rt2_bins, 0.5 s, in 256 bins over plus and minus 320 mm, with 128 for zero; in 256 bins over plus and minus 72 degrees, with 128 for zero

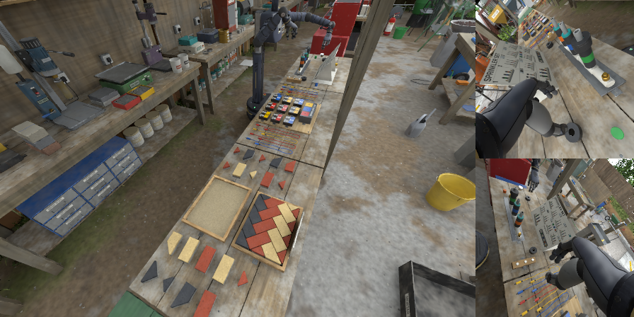R 372 -480 423, 0 1 -100, 71 71 0, 27, tips 15 26 124, 23 68 126, 7 68 125, -10 40 66, -21 39 59. L 588 235 156, 0 0 -100, 2 100 0, 68, tips 15 -5 124, 24 -88 126, 6 -88 126, -10 -41 65, -21 -39 59. Base. Camera 864 -2421 959, -34 60 -72, 89 45 -5

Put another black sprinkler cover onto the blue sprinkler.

0 128 128 128 128 128 128 182 128 128 128 128 128 128 128 128 128 128 128 128 128 128 128 141 139 105 128 128 163 74 128 128 128 128 128 128 128 128 128 128 128 128 128 128 128 128 128 128
